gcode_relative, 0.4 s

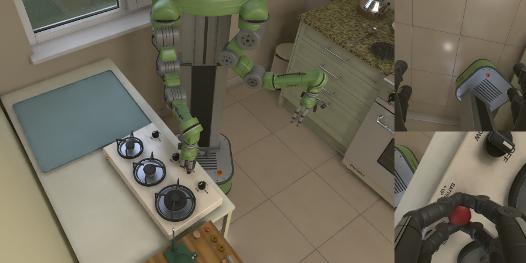R 561 -101 920, 1 -3 -100, 93 -37 2, 0, tips 20 -3 145, 18 6 144, -18 2 144, -18 -5 144. L 228 516 893, -1 0 -100, 66 -75 0, 126, tips 18 74 147, 18 -74 147, -18 -74 147, -18 74 147. Base. Camera 1507 -146 2235, -66 5 -75, 4 100 3

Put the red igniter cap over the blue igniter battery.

T1 G91 G1 X-0.3 Y-0.1 Z-0.2 A0.0 B0.0 C0.0 S21.3
T1 M100 (thumb) 0.8 -25.7 6.5
T1 M100 (index) 0.0 27.6 9.1
T1 M100 (middle) 0.0 32.3 11.1
T1 M100 (ring) 0.0 -29.3 9.5
